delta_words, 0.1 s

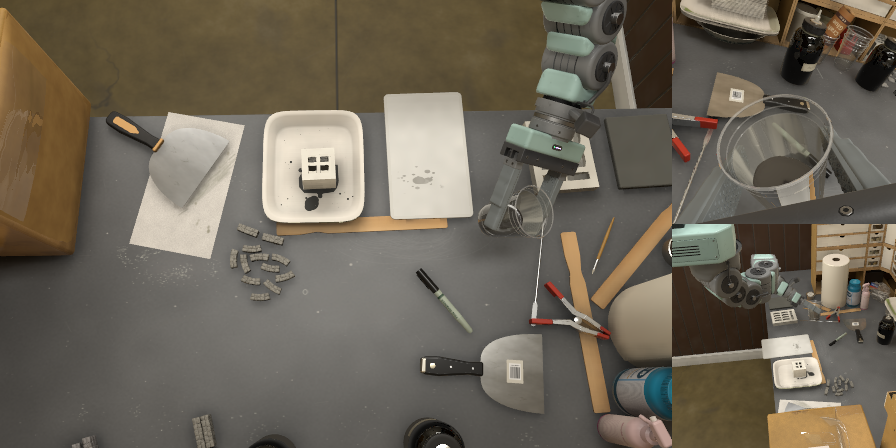R 263 843 233, -29 50 -81, -88 -48 2, 69. Camera 981, -1 96 27, 100 1 0

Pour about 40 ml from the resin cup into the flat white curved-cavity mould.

R right 23 down 3 away 32 tipaway 2 ccw 6 tipleft 6 close 1
